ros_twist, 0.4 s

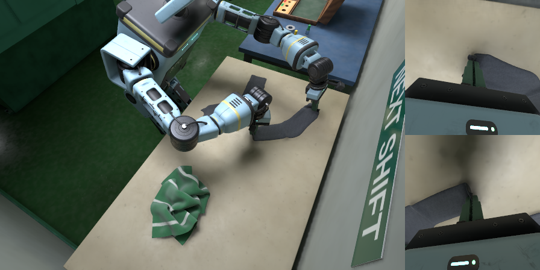R 527 -112 840, 1 0 -100, -90 -43 -1, 3. L 722 142 841, 22 -4 -97, -14 -99 1, 2. Base. Camera 685 -740 1730, -32 47 -82, 87 50 -5

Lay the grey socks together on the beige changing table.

right_twist: {linear: {x: -0.045, y: -0.002, z: 0.149}, angular: {x: 0.00, y: 0.02, z: 0.10}}
right_gripper: {position: 0.001}
left_twist: {linear: {x: -0.076, y: 0.008, z: 0.152}, angular: {x: 0.00, y: 0.08, z: 0.09}}
left_gripper: {position: 0.000}
cmd_vel: {linear: {x: 0.000, y: 0.000}, angular: {z: 0.000}}
